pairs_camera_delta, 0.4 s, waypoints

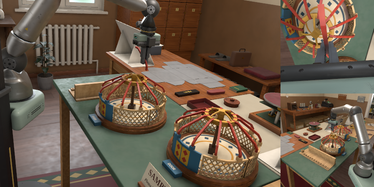R 18 -143 1213, -11 91 39, 85 -12 51, 6. Base. Camera 596, 10 -91 -39

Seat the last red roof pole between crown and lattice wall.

position x=+69 y=+87 z=-6 rotation rx=+4.0 ry=-35.7 rz=-15.9 grip=-6
